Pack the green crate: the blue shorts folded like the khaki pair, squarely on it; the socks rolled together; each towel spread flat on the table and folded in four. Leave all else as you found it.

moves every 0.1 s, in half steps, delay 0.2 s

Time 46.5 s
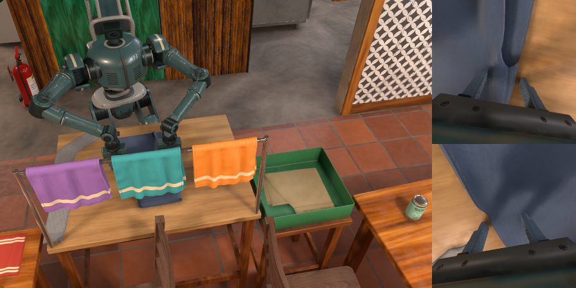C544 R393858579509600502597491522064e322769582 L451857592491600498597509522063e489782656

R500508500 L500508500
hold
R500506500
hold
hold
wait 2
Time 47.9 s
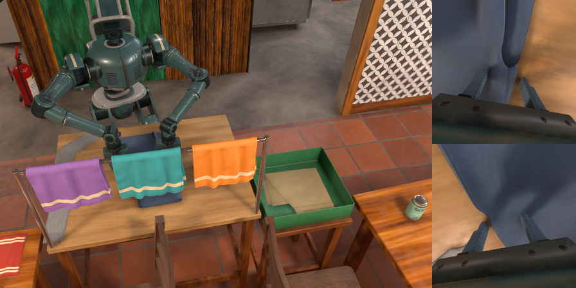C544 R393859579505600501597495522064e324769581 L451857592494600499597506523063e488782655

R506506501 L492506499
R506506501502500499494 L492506499501500502494
R507506503 L492506499500500503500
R506506501499500498493 L493506497500500503492
R507506503 L492506499
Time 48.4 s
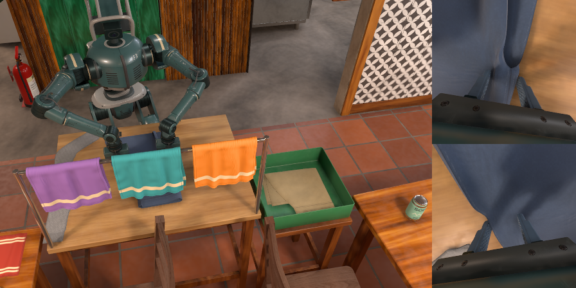C544 R395859579506600502597493522050e325769581 L450857592494600499597506523051e488782655

R506506501502500499494 L492506499500500503495
R507506503 L492506499
R506506501502500499494 L492506499500500503494
R506506501500500497500 L489506498
R503506500500500497496 L492506499500500503495
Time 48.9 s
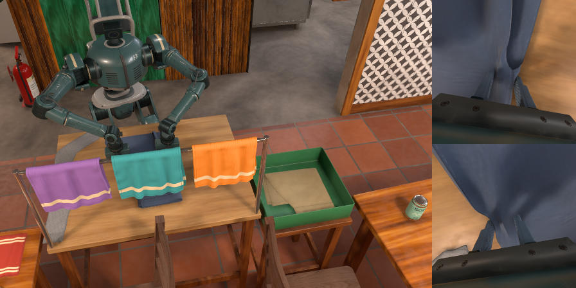C544 R396859579508600502597492522035e325769581 L448857591492600498597508523036e487782655

R506506501 L492506499501500504500
R506506501500500497494 L494506499501500504495
R508506501 L492506499
R504506502500500497494 L494506499500500503494
R507506503502500496500 L492506499499500506500
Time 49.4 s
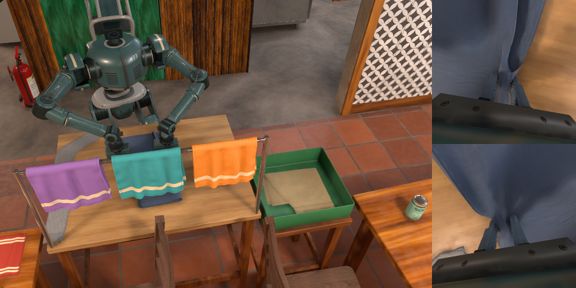C544 R398859580511599502597489522024e325770581 L446857591489599498597511523024e487783655

R506506501502500496494 L494508499499500506495
R506506501501500494500 L494506499499500506500
R504508502501500494494 L496506501499500506495
R506508501503500493500 L493508500500500507500
R506508501502500496493 L494508499499500506494
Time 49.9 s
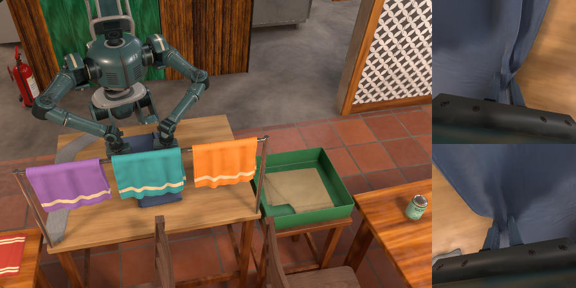C544 R399859580515599503596485522013e324771581 L445857590485599496596515522012e488784656

R504506502 L493508497
R504508502502500499494 L494508499501500502495
R501508502502498499494 L494506499501500502495
R500508500501498502495 L496506501500500500495
R500506500501500502500
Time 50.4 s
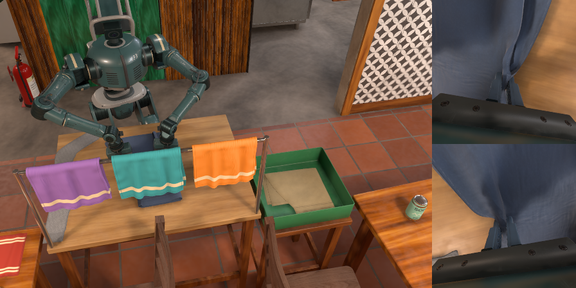C544 R400858580518598504596481521011e323771581 L444857590482598496596518522010e488785656

hold
R498508501
hold
L497508500
hold
hold
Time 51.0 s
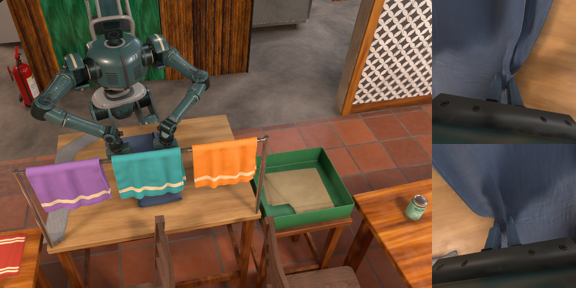C544 R400858580518598504596482522011e323771581 L444857590483598496596518522010e488785656

R500494500 L499496498
R498480501 L499482498
R498462501500498503500 L499460498
R501448502 L500444500502500499500
R503440500 L500438500
R500440500 L502438499
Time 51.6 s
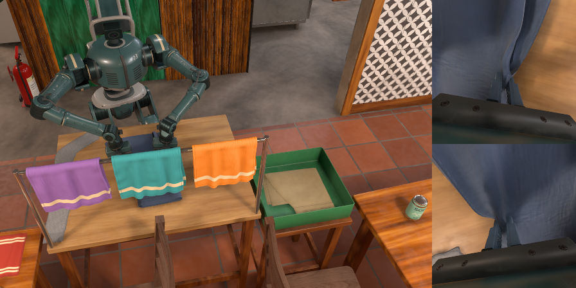C544 R400853580517598504596483522010e322768582 L443852590482598496596518522010e489781656

R499438498501498502500 L502438499500498500500
R500438497e493468507 L500440500
R502440496500496500500e496466508 L500440500500498500500
R503440498e493472507 L500440500500496500500
R503440498500498500500 L502438499
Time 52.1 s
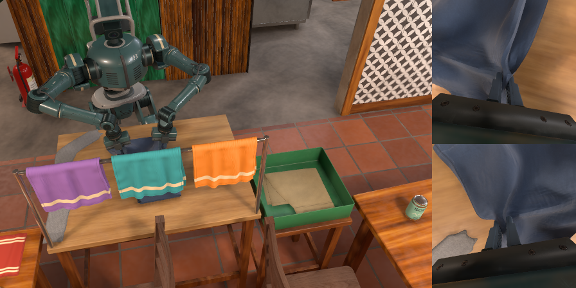C544 R400837580516599504596483523010e320760583 L444836590483598496596518523010e490773657

R502440496500498500500 L502438499
R502440496500496500500 L503440500502498499500
R502438496 L501440502500496500500
R502440496500496500500 L501440502500496500500
R502440496500496500500 L501440502500496500500
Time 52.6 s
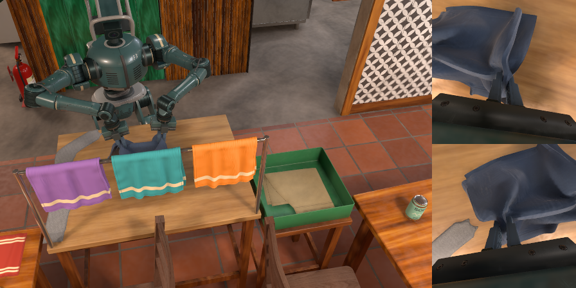C544 R401821579516599505595483526010e318755585 L444820590483598496595517526010e489766658

R504440495500494500500e506474508 L502438503500494500500e496464505
R505438497500492500500 L502440506500492500500
R506438498500490500500 L503438508500490500500
R506440498500490500500 L502440510501490502500
R508440497500490500500 L504440512500490500500
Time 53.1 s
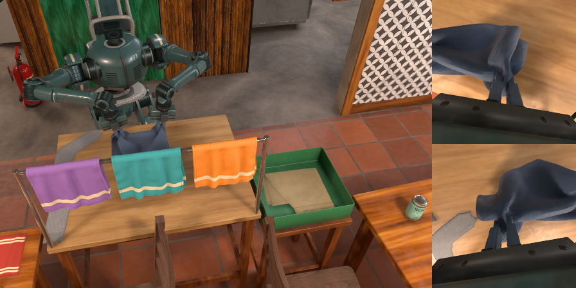C544 R402805578516599506593483531010e319749587 L444804591483598495594518531009e489758660

R509442499500492500500 L505442514500490500500
R511442502500490500500 L504442517500490500500
R512444504498490501500e521474510 L505444518502490499500
R517448507500488503500e526474509 L509446523502488499500
R521452512500488500500e527476508 L514450527500488500500
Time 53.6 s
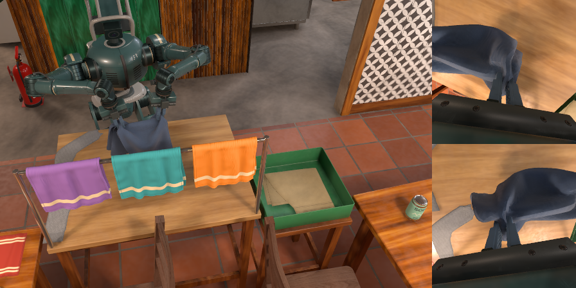C544 R405790578516598507590483540010e323744589 L445789595484598493590518539009e489751663

R519460513500490500500 L514460527500490500500
R515470511500492500500 L509472520500494500500
R508484504 L505484511500496500500
hold
hold
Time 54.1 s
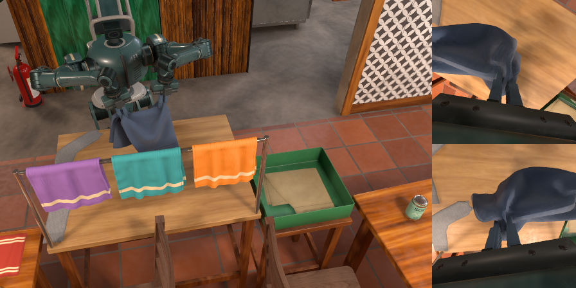C544 R409780580515599508586483547010e329740590 L448779601485598492587517547009e491747668

hold
hold
hold
hold
hold
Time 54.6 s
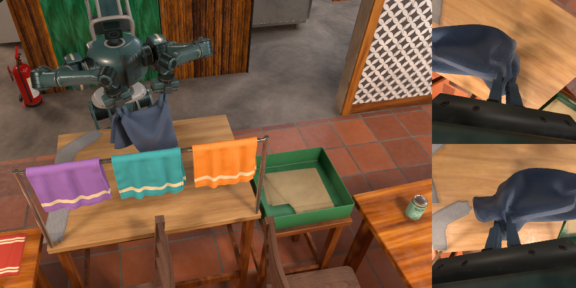C544 R409780580515599508586483547010e329740590 L448779601484598492586517547009e491747668

hold
hold
hold
hold
hold
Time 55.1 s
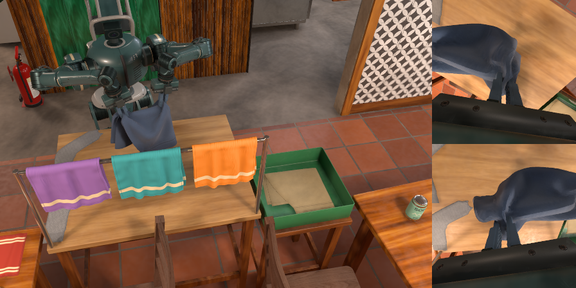C544 R409780580515599508586483547010e329740590 L448779601484598492586517547009e491747668

hold
hold
hold
hold
hold
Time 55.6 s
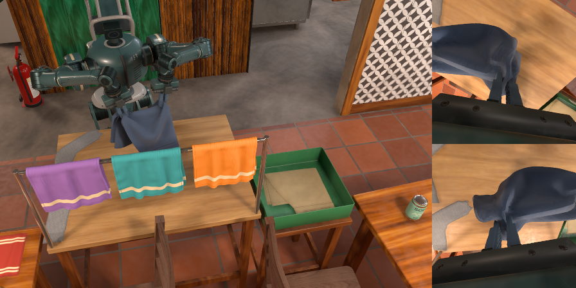C544 R409780580515599508587483547010e329740590 L448779601484598492586517547009e491747668

hold
hold
hold
hold
hold
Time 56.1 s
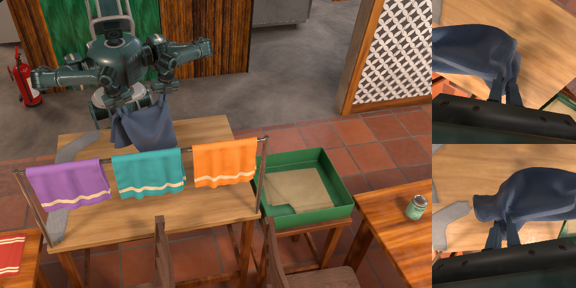C544 R409780580515599508587483547010e329740590 L448779601484598492586517547009e491747668

hold
hold
hold
hold
hold
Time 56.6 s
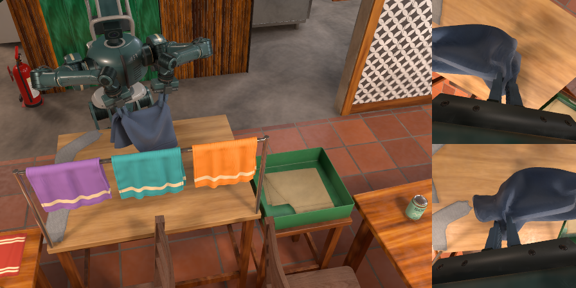C544 R409780580515599508587483547010e329740590 L448779601484598492586517547009e491747668

hold
hold
hold
hold
hold
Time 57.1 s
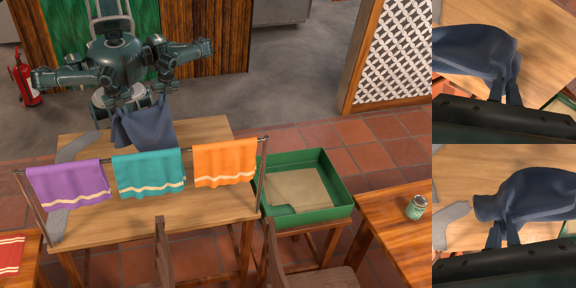C544 R409780580515599508587483547010e329740590 L448779601484598492586517547009e491747668

B500502499
B499505497
B497509495
B495514492
B493519489
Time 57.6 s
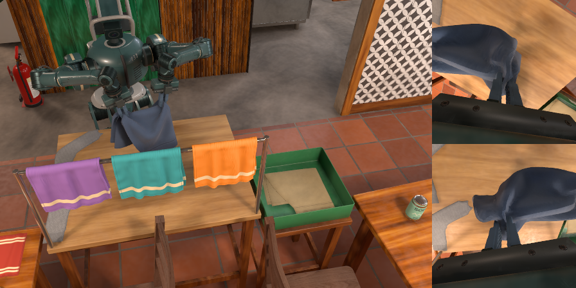C544 R409780581515599508587483547010e329740592 L448779601484598492587517547009e492747668

B492524486
B491527484
B491530482
B490533481
B489536479
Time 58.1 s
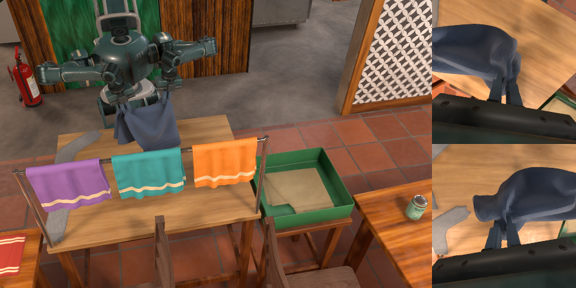C544 R412780588515599508589483543010e333740604 L452779607484598493589517543009e500747672

B488538478
B488539477
B488539477
B488539477
B488539477
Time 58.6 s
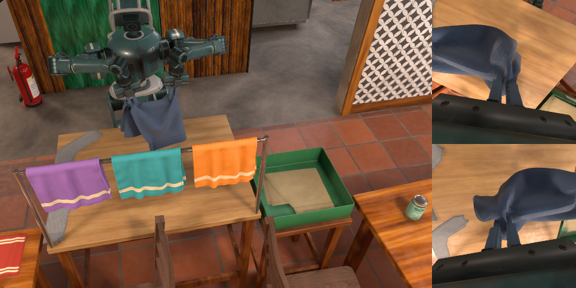C544 R418780600516599506592483536010e341740622 L459779616484598494592517536009e512747677

B488537478
B489535479
B490533481
B491530483
B491527485
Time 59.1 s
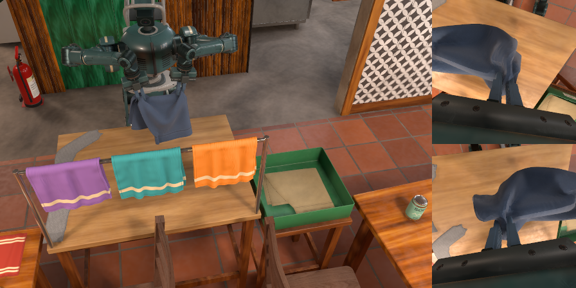C544 R425780611516599505594483528010e349740639 L467779624483598495594517528009e524747680

B492523487
B494518489
B496513491
B497509494
hold
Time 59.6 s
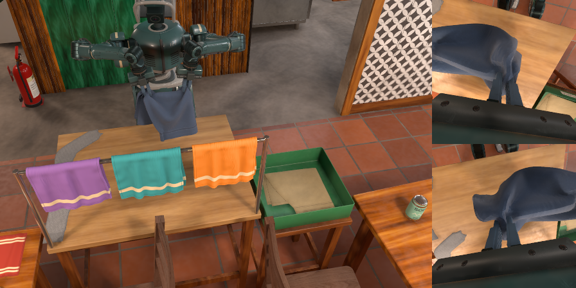C544 R430780619516599504596483524010e355740649 L473779629483598496596518523009e532747682

B500502500
B500503500
B500506500
B500509500
B500511500
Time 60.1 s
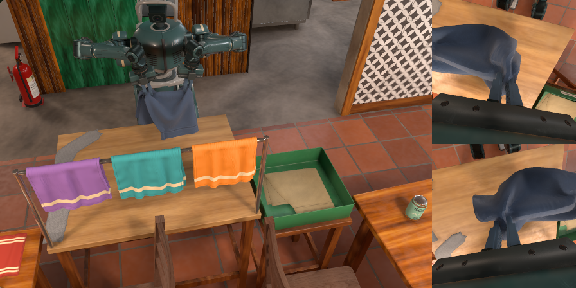C544 R431780619516599504596483523010e357740650 L474779629483598497596517523009e534747683

B500514500
B500516500
B501519501
B501521501
B501524500
